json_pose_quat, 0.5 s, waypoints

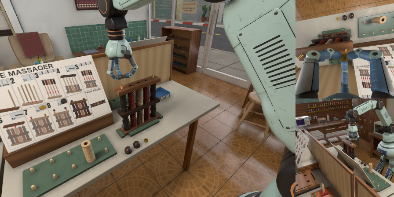R 542 79 1115, 0 0 -100, 63 78 0, 15, tips 0 -16 131, 13 7 131, -13 8 130. Base. Camera 31 322 1360, 69 -50 -53, -59 -80 -2
{"arm": {"position": [0.542, 0.079, 1.115], "rotation": [0.001, -0.335, -0.942, 0.000], "gripper": 0.015, "thumb": [0.000, -0.016, 0.131], "index": [0.013, 0.007, 0.131], "middle": [-0.013, 0.008, 0.130]}, "base": [0.000, 0.000, 0.000]}

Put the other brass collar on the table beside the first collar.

{"arm": {"position": [0.451, 0.029, 1.035], "rotation": [0.005, -0.598, -0.801, 0.002], "gripper": 0.000, "thumb": [0.000, -0.013, 0.130], "index": [0.009, 0.005, 0.128], "middle": [-0.009, 0.005, 0.128]}}
